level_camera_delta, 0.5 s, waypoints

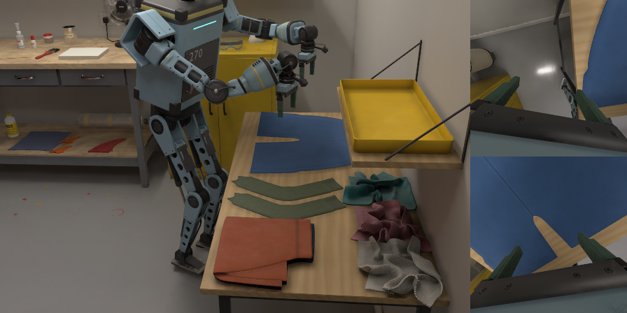R 188 766 1962, 0 100 0, -52 0 -86, 110. L 327 760 2394, 0 100 0, -52 0 -86, 110. Base. Camera 1717, -2 45 89, 100 4 0

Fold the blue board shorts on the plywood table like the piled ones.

L500500500 B500518492
